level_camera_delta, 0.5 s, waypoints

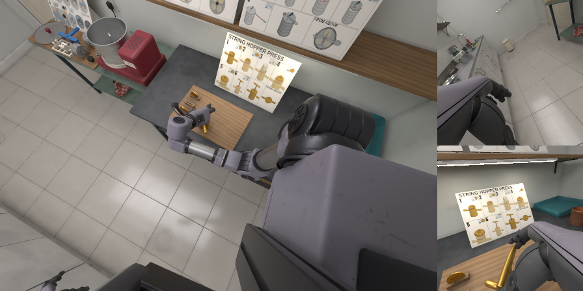R -93 700 415, -18 77 61, 96 0 29, 96, tips 15 -8 124, 26 102 125, 5 103 125, -11 40 66, -27 37 59. L -552 740 -303, 0 100 0, 94 0 -34, 96, tips 15 12 123, 26 -105 124, 5 -106 125, -16 -106 122, -40 -102 103. Base. Camera 892, 0 95 31, 100 0 0

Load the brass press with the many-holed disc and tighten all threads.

R522470486500500500501t500500500i500501500m500501500r500500500l500500500 L500500500 B500500500
